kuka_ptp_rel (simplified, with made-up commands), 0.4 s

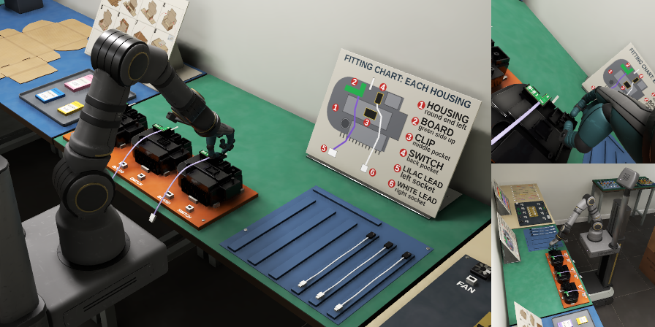R joints 17 18 30 124 -79 14 83, 488 76 112, 0 -1 -100, 100 0 0, 5, tips 15 25 91, 15 49 92, 5 37 53. Torso joints 551. Base. Camera -518 -1065 1079, 58 61 -55, 72 -69 -1

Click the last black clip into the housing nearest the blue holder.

PTP_REL {A1 -2.85, A2 2.01, A3 -1.95, A4 1.91, A5 -13.91, A6 0.65, A7 14.90}
GRIP(0.0)
